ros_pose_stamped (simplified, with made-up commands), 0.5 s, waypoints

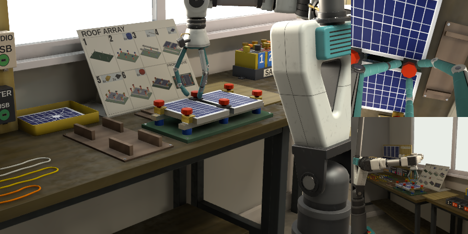R 588 -154 71, 0 0 -100, 95 -30 0, 38, tips 0 -25 200, 22 13 200, -22 12 200. Base. Camera -685 1087 525, 71 -64 -29, -67 -74 0
pose: {position: {x: 0.5880, y: -0.1536, z: 0.0714}, orientation: {x: 0.806, y: 0.592, z: 0.001, w: 0.001}}
gripper: {position: 0.0379}
thumb: {thumb_x: 0.0000, thumb_y: -0.0254, thumb_z: 0.2000}
index: {index_x: 0.0221, index_y: 0.0128, index_z: 0.1996}
middle: {middle_x: -0.0220, middle_y: 0.0123, middle_z: 0.1996}
base: {forward: 0.0000, left: 0.0000, turn_left: 0.000}

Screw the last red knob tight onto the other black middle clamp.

pose: {position: {x: 0.5879, y: -0.1532, z: 0.0708}, orientation: {x: 0.524, y: 0.852, z: -0.003, w: -0.001}}
gripper: {position: 0.0250}
thumb: {thumb_x: 0.0000, thumb_y: -0.0210, thumb_z: 0.2000}
index: {index_x: 0.0146, index_y: 0.0083, index_z: 0.1996}
middle: {middle_x: -0.0156, middle_y: 0.0084, middle_z: 0.1996}
base: {forward: 0.0000, left: 0.0001, turn_left: 0.000}
